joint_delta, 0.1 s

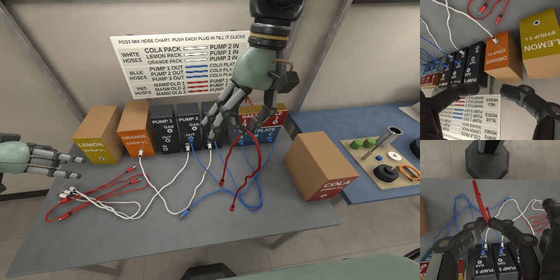R joints 148 33 -114 115 -72 61 77, 375 -115 496, -22 12 -97, -9 99 15, 0, tips 0 -13 146, 23 77 145, 0 5 146, -23 84 143. L joints 78 100 -72 124 -51 11 -5, 492 390 333, 55 -39 -74, 57 82 0, 25, tips 0 22 129, 23 -101 130, 0 -21 130, -23 -101 131. Torso joints 815. Base. Camera 132 -8 740, 66 -9 -74, -13 -99 0

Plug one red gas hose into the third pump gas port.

Rt500538474i500500501m500454459r500504497 L500500500500500500500499t500500500i500499499m500500500r500497497 B500500500
